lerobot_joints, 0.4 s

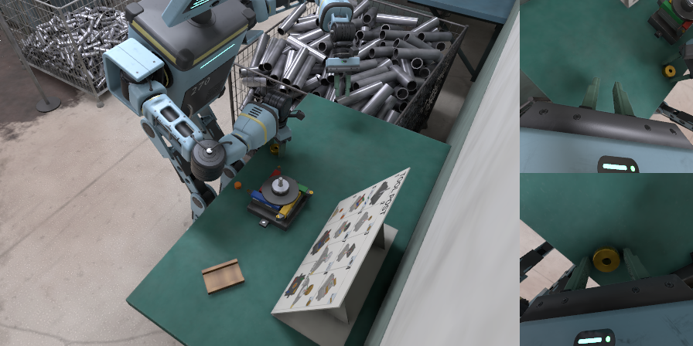R joints 97 15 -86 106 -107 94 23, 397 1 17, 0 0 -100, 92 -38 0, 59. L joints 131 72 -110 119 -81 44 -9, 504 256 148, 40 -51 -76, -78 -62 0, 25. Torso joints 426. Base. Camera 922 -791 1003, -39 51 -76, 81 59 -1
{"right_j1.pos": 96.8, "right_j2.pos": 14.6, "right_j3.pos": -86.0, "right_j4.pos": 106.5, "right_j5.pos": -106.6, "right_j6.pos": 93.9, "right_j7.pos": 23.2, "right_grip.pos": 54, "left_j1.pos": 131.3, "left_j2.pos": 72.0, "left_j3.pos": -109.8, "left_j4.pos": 118.6, "left_j5.pos": -81.4, "left_j6.pos": 43.9, "left_j7.pos": -8.8, "left_grip.pos": 23, "t1.pos": 425.7, "forward.pos": 0.0, "left.pos": 0.0, "turn_left.pos": 0.0}

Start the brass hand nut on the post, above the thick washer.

{"right_j1.pos": 96.9, "right_j2.pos": 14.6, "right_j3.pos": -86.0, "right_j4.pos": 106.5, "right_j5.pos": -106.5, "right_j6.pos": 94.0, "right_j7.pos": 23.3, "right_grip.pos": 32, "left_j1.pos": 131.3, "left_j2.pos": 72.0, "left_j3.pos": -109.8, "left_j4.pos": 118.6, "left_j5.pos": -81.4, "left_j6.pos": 43.9, "left_j7.pos": -8.8, "left_grip.pos": 23, "t1.pos": 425.7, "forward.pos": 0.1, "left.pos": -0.1, "turn_left.pos": 0.0}
